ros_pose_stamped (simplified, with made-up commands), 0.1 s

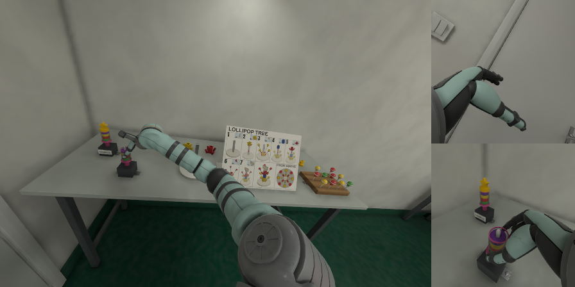R 708 -347 120, 41 43 -80, 74 -68 1, 36, tips 13 6 105, 12 73 106, 5 36 62. L 258 485 299, 88 -48 0, -44 -80 -41, 81, tips 13 10 103, 18 -89 104, 3 -89 105. Base. Head -58 23. Camera 157 -78 518, 40 -78 -48, -83 -53 18
right_pose: {position: {x: 0.7083, y: -0.3472, z: 0.1204}, orientation: {x: -0.869, y: -0.384, z: -0.288, w: 0.122}}
right_gripper: {position: 0.0361}
right_thumb: {thumb_x: 0.0128, thumb_y: 0.0057, thumb_z: 0.1046}
right_index: {index_x: 0.0125, index_y: 0.0725, index_z: 0.1057}
right_middle: {middle_x: 0.0051, middle_y: 0.0364, middle_z: 0.0620}
left_pose: {position: {x: 0.2580, y: 0.4851, z: 0.2995}, orientation: {x: 0.633, y: -0.314, z: 0.707, w: 0.030}}
left_gripper: {position: 0.0806}
left_thumb: {thumb_x: 0.0127, thumb_y: 0.0103, thumb_z: 0.1033}
left_index: {index_x: 0.0178, index_y: -0.0890, index_z: 0.1043}
left_middle: {middle_x: 0.0034, middle_y: -0.0895, middle_z: 0.1053}
base: {forward: 0.0000, left: 0.0000, turn_left: 0.000}
head: {pan: -1.008, tilt: 0.393}

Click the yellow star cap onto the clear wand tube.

right_pose: {position: {x: 0.7002, y: -0.3567, z: 0.1307}, orientation: {x: -0.869, y: -0.384, z: -0.288, w: 0.122}}
right_gripper: {position: 0.0365}
right_thumb: {thumb_x: 0.0130, thumb_y: 0.0058, thumb_z: 0.1045}
right_index: {index_x: 0.0125, index_y: 0.0728, index_z: 0.1057}
right_middle: {middle_x: 0.0051, middle_y: 0.0367, middle_z: 0.0619}
left_pose: {position: {x: 0.2582, y: 0.4851, z: 0.2994}, orientation: {x: 0.633, y: -0.314, z: 0.707, w: 0.030}}
base: {forward: 0.0001, left: 0.0002, turn_left: 0.000}
head: {pan: -1.006, tilt: 0.393}
